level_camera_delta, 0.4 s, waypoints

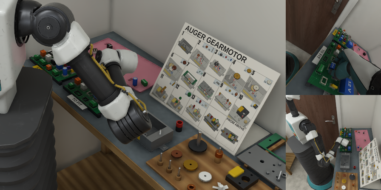R -100 1006 1395, -7 100 -2, -66 -3 75, 6, tips 16 33 124, 15 63 125, 7 45 62, -10 43 56, -22 42 51. Base. Camera 1039, 4 58 81, 100 -6 0

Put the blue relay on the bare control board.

R499493500500500500494t501509498i501492498m500500500r500499501l500500501 B500500500
